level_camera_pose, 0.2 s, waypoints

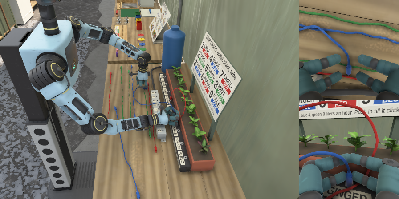R 195 848 913, 94 0 33, 33 0 -94, 0, tips 19 -3 110, 19 6 110, -19 11 108, -19 -11 107. L -28 901 1231, -8 100 -2, -24 0 97, 26, tips 18 21 109, 19 -21 109, -19 -21 109, -19 21 109. Base. Camera 926, 2 63 77, 100 -3 0
R549712478594500533533500406000t500500500i500500500m500500500r500500500 L493725558492600498476500597026t500500500i500500500m500500500r500500500 B500500500

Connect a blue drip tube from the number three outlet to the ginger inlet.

Rt500512490i500482482m500484486r500514488 L493726557474596493475500597027t500501500i500499500m500499500r500501500
